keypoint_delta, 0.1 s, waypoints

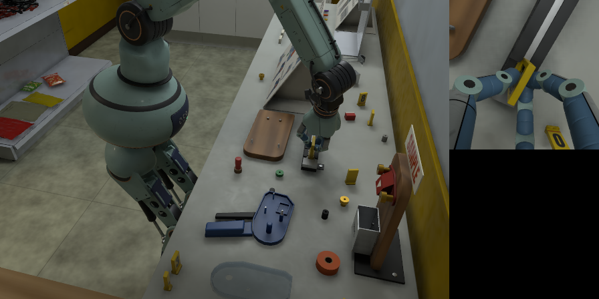R 252 646 849, 3 95 31, 97 5 -24, 2, tips 0 -14 146, 6 4 145, -5 4 146. Base. Camera 704, 0 62 79, 100 0 0

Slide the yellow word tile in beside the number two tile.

R507500525487499502512501496t500521488i479486483m524485480 B500500500
